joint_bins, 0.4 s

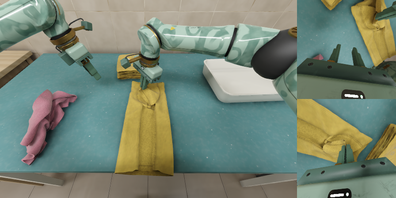R joints 115 9 -99 75 -106 89 88, 599 21 77, 7 16 -98, 75 64 16, 3. L joints 108 46 -76 94 134 -111 40, 587 205 147, 7 -26 -96, -71 -69 13, 36. Torso joints 169. Base. Head 0 49. Camera 226 0 417, 66 0 -75, 0 -100 0

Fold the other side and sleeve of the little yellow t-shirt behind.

124 111 122 107 126 132 130 12 128 128 128 128 128 128 128 84 128 128 128 128 128 128
